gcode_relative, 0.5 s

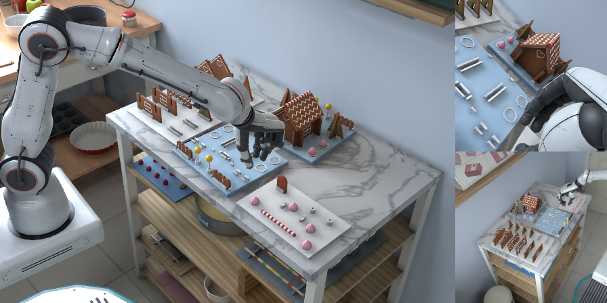R 600 -221 106, 3 -6 -100, 96 29 1, 28, tips 21 42 176, 33 91 178, 9 91 177, -14 58 93, -30 56 84. Base. Camera -168 -1126 1031, 48 64 -61, 81 -59 1

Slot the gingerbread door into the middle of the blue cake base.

G91 G1 X44.1 Y-60.6 Z-11.8 A3.6 B1.9 C-9.4 S28.0
